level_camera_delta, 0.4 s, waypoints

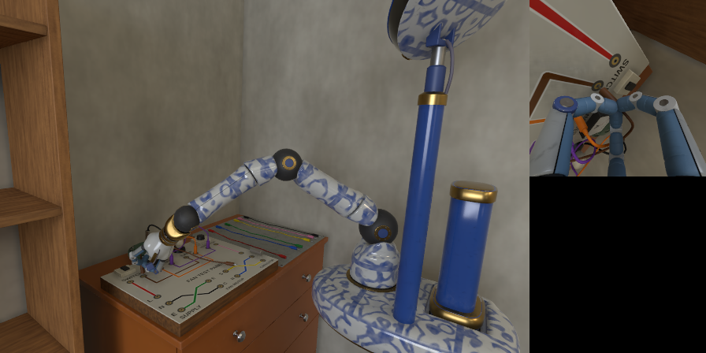R -371 457 910, -65 70 29, -64 -71 29, 1, tips 0 -9 130, 8 2 133, -8 2 133. Base. Camera 1439, 1 18 98, 100 -4 0

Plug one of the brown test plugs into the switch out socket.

R500502500500500500499t500501500i491497493m510497493 B500500500
